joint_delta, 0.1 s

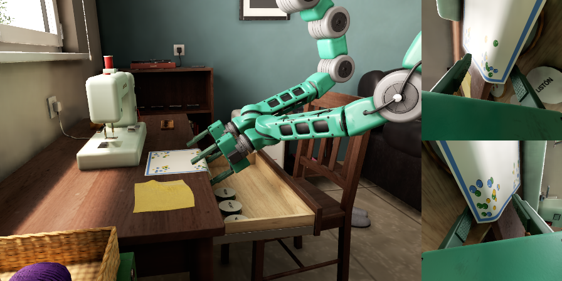R joints -10 -54 23 102 141 17 125, 365 -210 91, 86 0 -52, 52 0 86, 80. L joints -60 -40 50 65 99 66 160, 365 -33 90, 86 0 -51, -51 1 -86, 80. Torso joints 303. Base. Camera 451 789 436, -13 -95 -28, -99 14 -2

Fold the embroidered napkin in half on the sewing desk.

R498495506505507508489500 L503495505507505500491500 B500500500
